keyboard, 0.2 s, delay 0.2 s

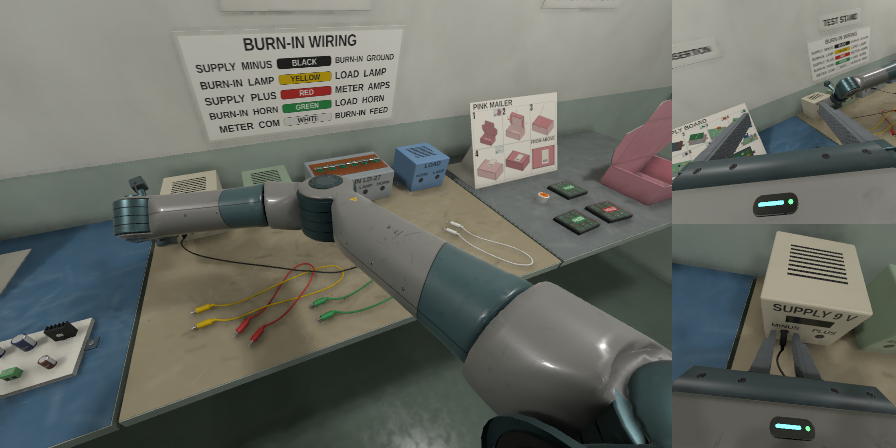R -414 486 542, -24 71 66, 94 0 35, 29. L -624 215 83, 4 7 100, 99 11 -5, 128. Base. Head -22 40. Camera 543, 0 65 76, 100 0 0

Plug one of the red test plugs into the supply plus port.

R> d3 r17 s9
